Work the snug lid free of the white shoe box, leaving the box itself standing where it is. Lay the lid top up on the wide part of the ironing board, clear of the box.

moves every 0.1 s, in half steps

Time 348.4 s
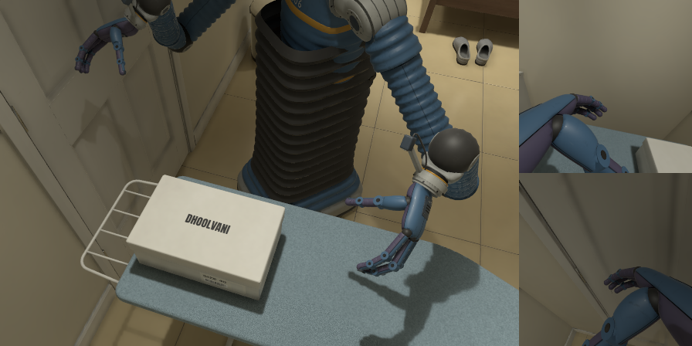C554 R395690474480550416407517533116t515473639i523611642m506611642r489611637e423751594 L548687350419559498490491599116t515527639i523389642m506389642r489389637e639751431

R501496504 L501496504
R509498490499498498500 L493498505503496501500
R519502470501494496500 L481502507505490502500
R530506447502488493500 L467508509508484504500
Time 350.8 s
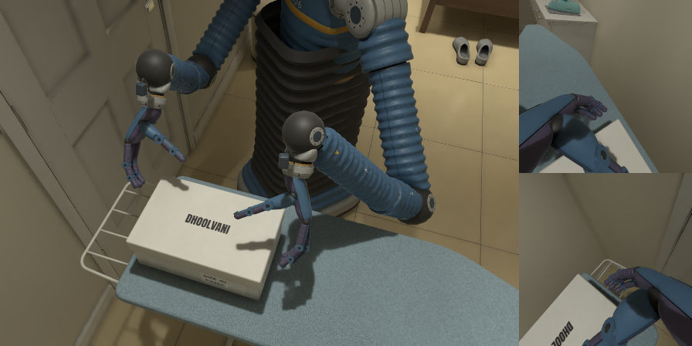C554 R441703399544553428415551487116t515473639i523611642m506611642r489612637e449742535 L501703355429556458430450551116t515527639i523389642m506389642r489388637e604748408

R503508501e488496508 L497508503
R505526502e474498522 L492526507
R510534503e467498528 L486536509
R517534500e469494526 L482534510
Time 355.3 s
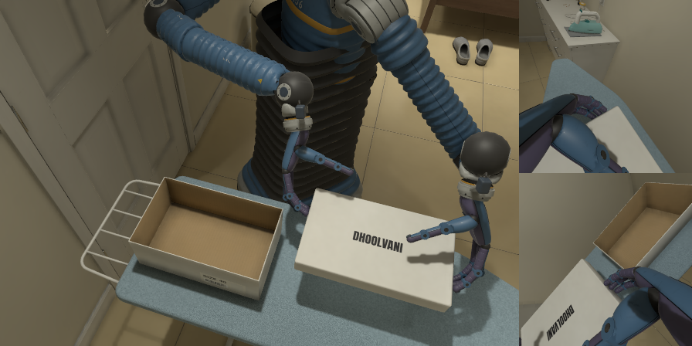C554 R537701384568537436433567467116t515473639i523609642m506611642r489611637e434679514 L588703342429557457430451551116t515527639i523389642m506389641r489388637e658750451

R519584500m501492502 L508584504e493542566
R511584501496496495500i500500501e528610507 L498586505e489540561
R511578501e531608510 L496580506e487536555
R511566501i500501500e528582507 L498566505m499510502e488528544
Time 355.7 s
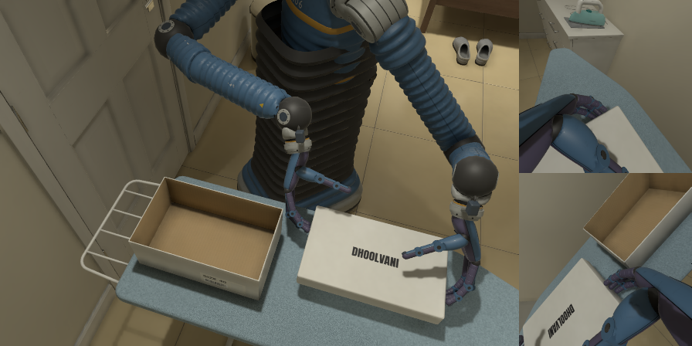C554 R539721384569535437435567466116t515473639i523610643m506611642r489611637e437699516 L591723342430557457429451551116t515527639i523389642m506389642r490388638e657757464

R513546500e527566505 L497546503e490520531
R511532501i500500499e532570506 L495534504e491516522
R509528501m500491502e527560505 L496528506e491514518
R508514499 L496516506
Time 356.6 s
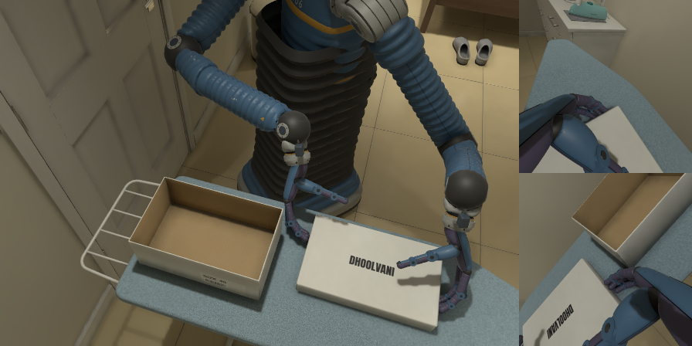C554 R539731384569535437434567465116t515473639i523611642m507609642r489611637e441712519 L591733342430557457429451551116t515527639i523389642m507389642r490388638e655761470

R489494506 L522494497r499505500
R490486508m499498501 L523486498
R495476510m500501500 L517476505m500501500r500497499
R504454524m500505499 L514454521m501493499r500495500
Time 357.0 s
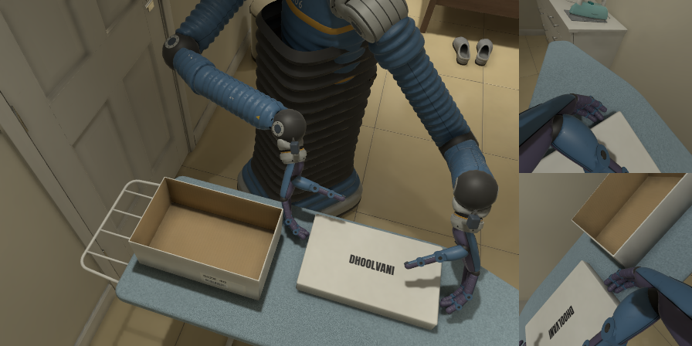C554 R538729385570534438436568464116t515473639i523611642m506605644r489611637e439712521 L595731341429556458430450551116t515527639i523389642m505399643r489393638e656760470

R511432538m500505498e489474498 L515434537m501491499e517484494
R516416554m500504499e484464497 L519416555m501493499e522478497
R522412562e484466497 L520412563e522480497
R520424559e489472498 L518424559e516484499
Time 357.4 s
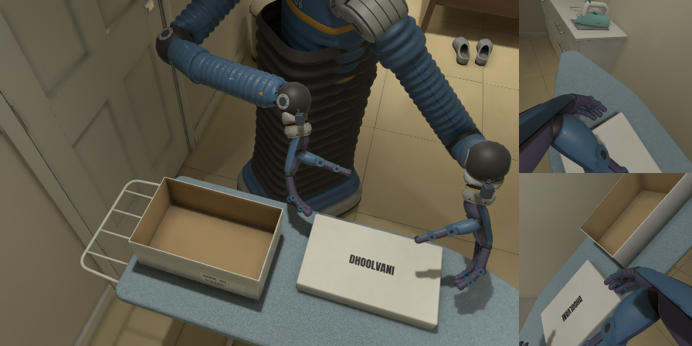C554 R540716393571534438436568464116t515473639i523611642m506610642r489611637e434706522 L598718350429556457430450551116t515527639i523389642m506390642r489388638e660756469

R517444549e486462496 L517442549m500499500e513490500
R510466530e490464495 L510464530e507494502
hold
hold
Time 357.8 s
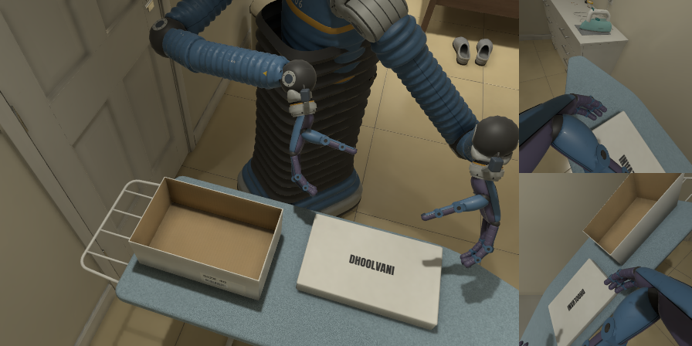C554 R543706402571534438436568464116t515473639i523611642m506611642r489611637e431700522 L601708358429556457430450551116t515527639i523389642m506389642r489388638e662754469

hold
hold
R501494504
L501494504
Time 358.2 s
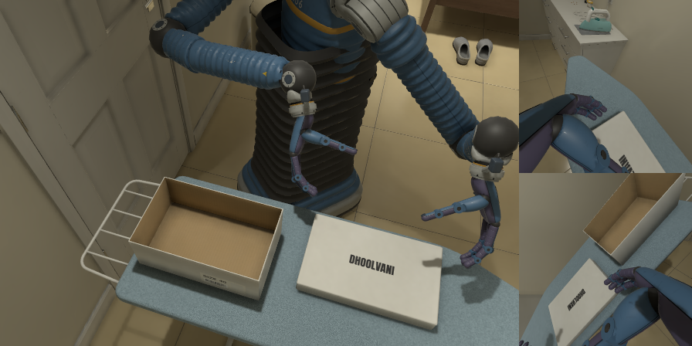C554 R543706402571534438436568464116t515473639i523611642m506611642r489611637e431700522 L601708358429556458430450551116t515527639i523389642m506389642r489388638e662754469

R502492506 L502492506
R502492506 L502492506
hold
hold
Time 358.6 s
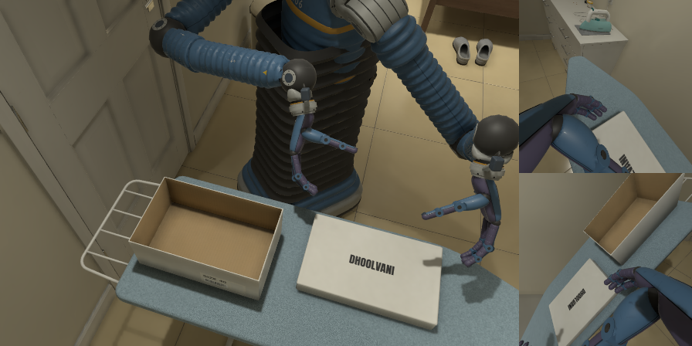C554 R543705402571534438436568464116t515473639i523611642m506611642r489611637e431700522 L601708358429556458430450551116t515527639i523389642m506389642r489388638e662754469

R501496504
hold
hold
hold
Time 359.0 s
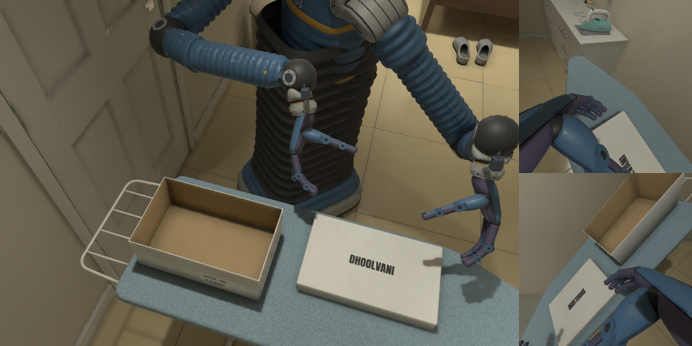C554 R543705402571534438436568464116t515473639i523611642m506611642r489611637e431700522 L601708358429556458430450551116t515527639i523389642m506389642r489388638e662754469

hold
hold
hold
hold
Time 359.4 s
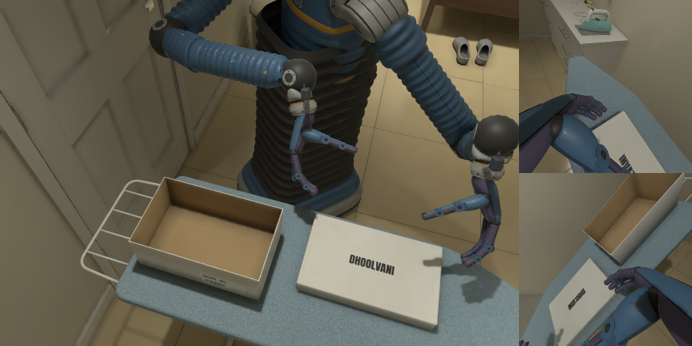C554 R543705402571534438436568464116t515473639i523611642m506611642r489611637e431700522 L601708358429556458430450551116t515527639i523389642m506389642r489388638e662754469

done
